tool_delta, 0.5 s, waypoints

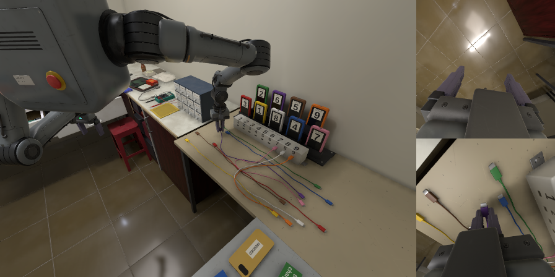R 34 625 873, 0 100 1, 98 0 22, 15. L -662 587 840, 0 100 0, 98 0 -19, 94. Base. Camera 672, -3 62 78, 100 5 0

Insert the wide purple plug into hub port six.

R400587500500500565485 L500500500 B500500500
